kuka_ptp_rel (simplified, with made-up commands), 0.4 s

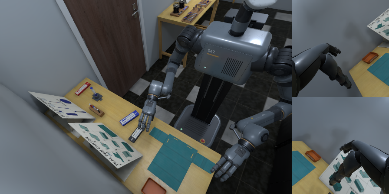R joints -16 22 -13 131 9 -37 10, 529 -206 243, 55 14 -82, 79 21 57, 96, tips 17 -13 122, 29 106 123, 6 107 125, -18 107 121. L joints -13 38 -20 128 -4 -31 36, 532 196 246, 56 -15 -82, -79 21 -58, 96, tips 17 13 122, 29 -106 123, 6 -107 125, -18 -107 121. Torso joints 726. Base. Camera 791 52 1021, -43 -40 -81, -57 82 -10

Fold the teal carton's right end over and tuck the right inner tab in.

R: PTP_REL {A1 0.04, A2 -0.04, A3 0.05, A4 0.07, A5 0.07, A6 -0.13, A7 -0.06}
L: PTP_REL {A1 0.05, A2 -0.03, A3 0.01, A4 -0.03, A5 0.05, A6 -0.02, A7 -0.05}
SET_torso({t1 -35.4})
